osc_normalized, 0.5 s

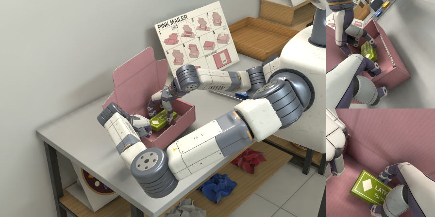R 551 41 61, 0 0 -100, 100 -5 0, 50, tips 15 15 124, 23 80 125, 6 80 125, -10 43 56, -22 42 51. L 539 173 39, 7 -15 -99, 2 99 -15, 5, tips 17 -35 123, 23 -55 123, 6 -56 123, -11 -44 56, -22 -42 51. Base. Camera -240 1121 967, 49 -68 -54, -81 -59 0

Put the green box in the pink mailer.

[-0.002, -0.001, -0.197, 0.000, 0.000, 0.000, -0.03, -0.007, -0.126, 0.019, 0.005, 0.063, 0.006, 0.003, 0.056, 0.011, 0.000, 0.000, 0.000, 0.000, 0.000, 0.000, 0.000, 0.000, 0.000, 0.000, 0.000, 0.000, 1.00, 0.000, 0.000, 0.000, 0.000, 0.000, 0.000, 0.000, 0.000, 0.000, 0.000, 0.000, 0.000, 0.000, 0.000, 0.000, 0.000, 0.000, 0.000]
